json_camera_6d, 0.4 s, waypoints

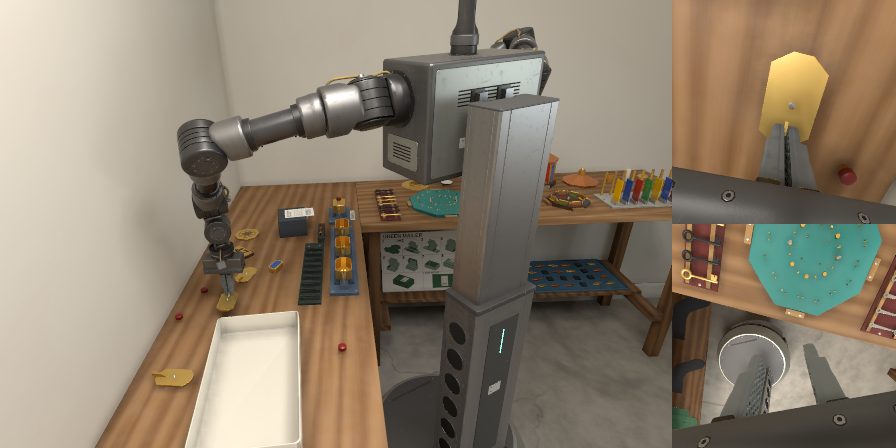R 431 -279 1633, 4 90 44, 88 -24 41, 40. L -318 199 1266, 4 90 43, -100 4 2, 2. Base. Camera 762, -4 -90 -43
{"right": {"position": [0.431, -0.279, 1.633], "rotation": [-0.476, -0.367, 0.799, 0.879, -0.244, 0.411], "gripper": 0.040}, "left": {"position": [-0.318, 0.199, 1.266], "rotation": [-0.002, 0.434, -0.901, -0.999, 0.038, 0.020], "gripper": 0.002}, "base": [0.000, 0.000, 0.000]}

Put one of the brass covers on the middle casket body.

{"right": {"position": [0.432, -0.279, 1.633], "rotation": [-0.483, -0.363, 0.797, 0.874, -0.247, 0.418], "gripper": 0.040}, "left": {"position": [-0.277, 0.131, 1.266], "rotation": [-0.394, 0.416, -0.819, -0.918, -0.139, 0.371], "gripper": 0.000}, "base": [0.000, 0.000, -0.001]}
